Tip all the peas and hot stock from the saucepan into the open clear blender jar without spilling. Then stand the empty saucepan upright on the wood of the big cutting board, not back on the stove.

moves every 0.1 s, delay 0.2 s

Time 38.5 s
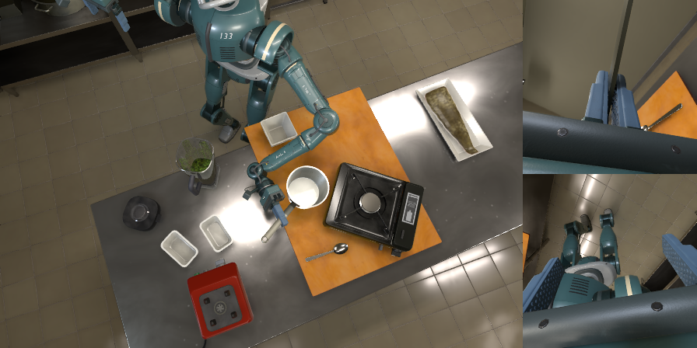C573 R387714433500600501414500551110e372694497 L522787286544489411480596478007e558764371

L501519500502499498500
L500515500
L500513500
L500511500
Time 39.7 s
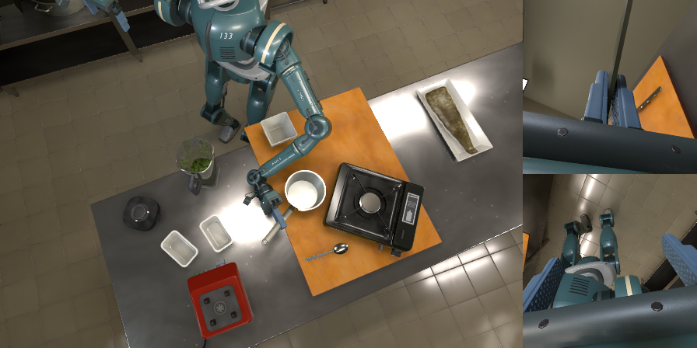C573 R387714434500600501414500551110e372694497 L523803285546489412484597480012e552771369

hold
hold
hold
hold
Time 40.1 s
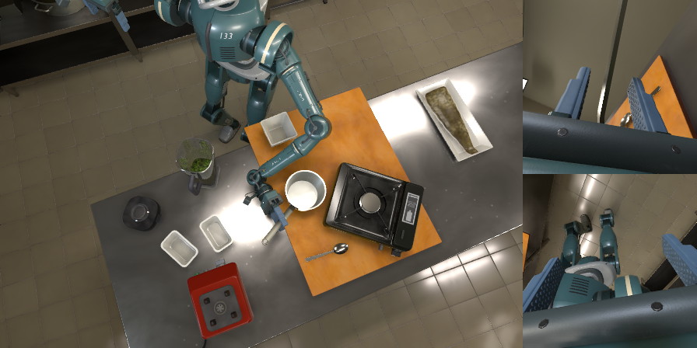C573 R387714434500600501414500551110e372694497 L523803286546489412484597480048e552771369

L499500501
L498500504
L495501509
L493501515
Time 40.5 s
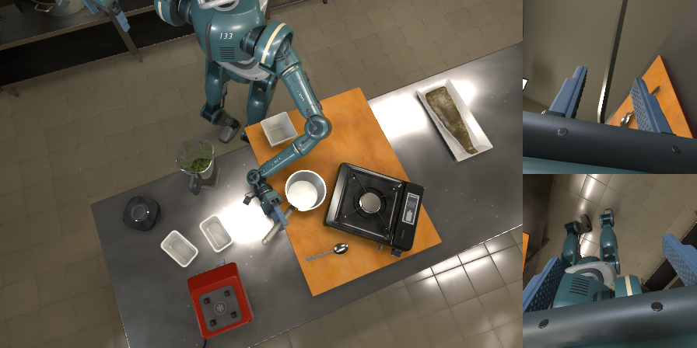C573 R387714433500600501414500551110e372694497 L522803286546489412484597480050e552771369

L489501521
L487500525
L487493525e500496499
L488483522
